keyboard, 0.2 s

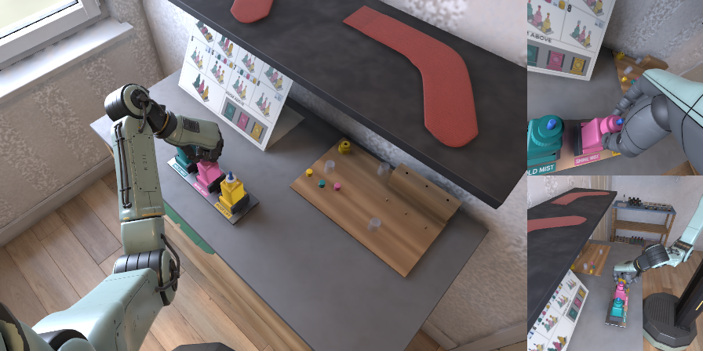R -160 755 560, 0 100 0, 98 0 19, 16, tips 19 32 149, 20 80 150, 8 53 76, -13 51 68. Base. Camera 888, -1 83 55, 100 1 0

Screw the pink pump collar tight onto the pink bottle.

> q3 x1 thumb -2 -11 3 index -1 11 3 ring 0 -1 0
